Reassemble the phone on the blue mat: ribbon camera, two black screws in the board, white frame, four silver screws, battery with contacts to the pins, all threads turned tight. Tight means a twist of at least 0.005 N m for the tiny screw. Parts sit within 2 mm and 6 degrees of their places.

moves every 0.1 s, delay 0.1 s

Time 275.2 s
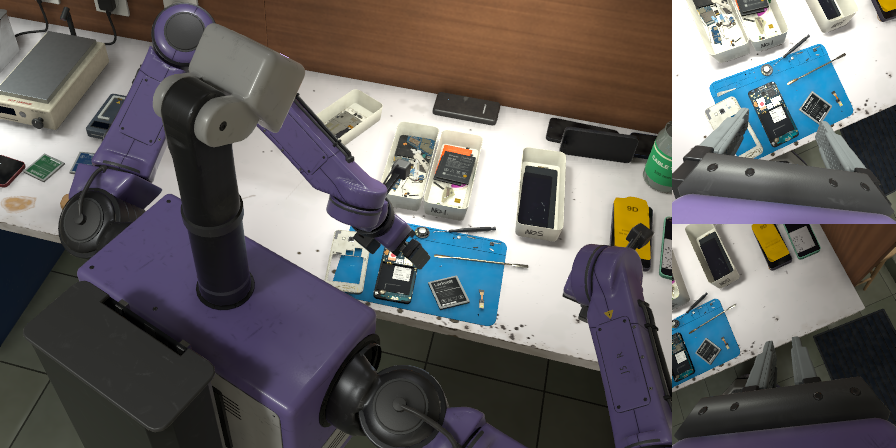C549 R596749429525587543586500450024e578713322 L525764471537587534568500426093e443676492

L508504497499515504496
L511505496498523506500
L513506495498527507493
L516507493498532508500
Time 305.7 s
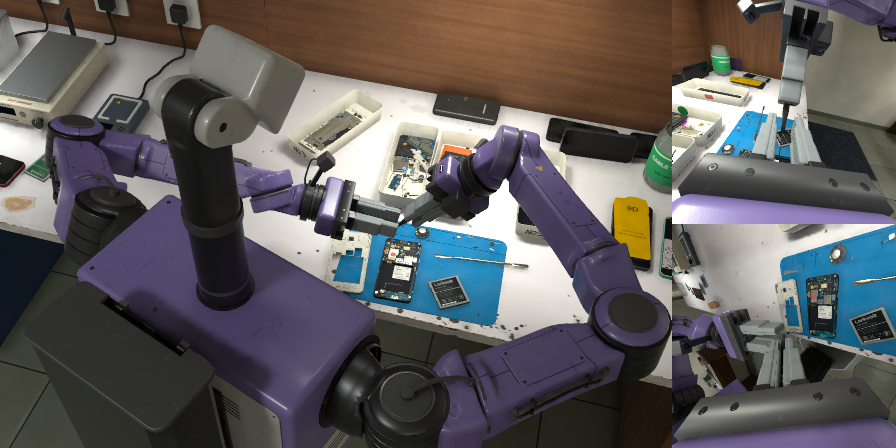C549 R528752475436576511575565486007e586708388 L523757476597518482482500402022e388732498

L497500501
L491501503
L482502505
L474503508
L470504509
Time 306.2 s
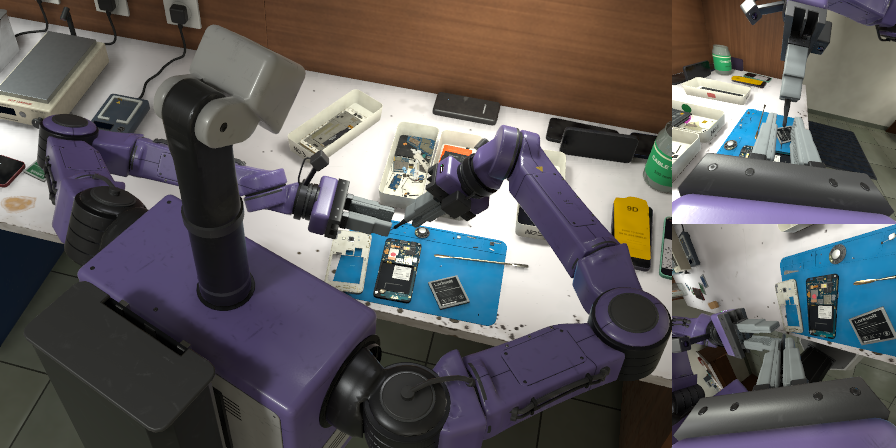C549 R528752475436576511575565486007e586708388 L520757477597518482482500402022e386731497

L469504509
R500500503500500498500 L473503508
R499501509499500494500 L478502506
R497501516499500491500 L490502505496498500491
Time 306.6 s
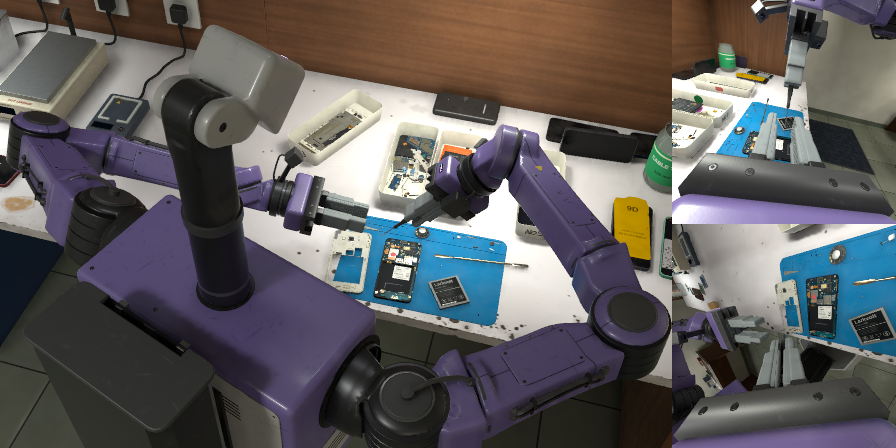C549 R528752476437577511576564486007e585708388 L509758481597518482482500402022e376726493

R495502522498500488500 L504501504488494502500
R494503526498500487500 L519503503480490504487
R494505529498501485500 L530505502473487506500
R494506530498501484500 L535512503468484508500
